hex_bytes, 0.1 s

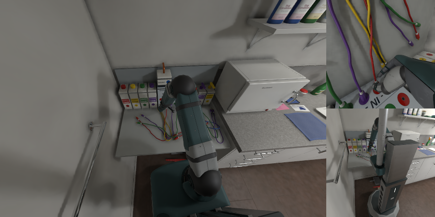R 23 759 667, 40 58 71, -77 63 -8, 10, tips 15 29 125, 16 65 125, 6 43 74. Base. Head -10 49. Camera 1661, 0 76 65, 100 0 0

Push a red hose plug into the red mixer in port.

7FE80080880C811809E40800800800800800800800800800800800800800800
